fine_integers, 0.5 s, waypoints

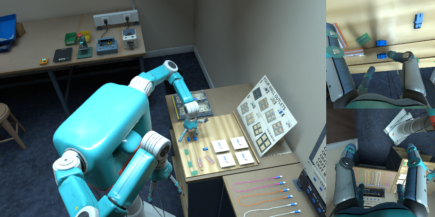R 382 -172 1314, 0 0 -100, 0 100 0, 126, tips 0 -73 123, 72 0 123, 0 72 123, -72 0 123. L 232 424 892, -3 2 -100, 96 -28 -3, 43, tips 0 28 123, 99 0 106, 0 -28 123, -100 0 105. Base. Camera 682 -598 2170, -38 62 -69, 88 47 -7
38164,-17215,131420,2,-31385,19,12610,0,-7256,12321,7238,0,12328,0,7238,12328,-7239,0,12327,23198,42443,89183,-24889,-18619,124,4330,0,2838,12315,9858,0,10596,0,-2832,12345,-9983,0,10501,0,0,0

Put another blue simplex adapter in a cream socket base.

38146,-17213,131426,1,-31388,19,12610,0,-7253,12323,7235,0,12329,0,7235,12329,-7235,0,12329,22393,41749,89017,-29949,-8088,362,4330,0,2847,12314,9776,0,10575,0,-2843,12340,-10053,0,10428,-2,3,-5
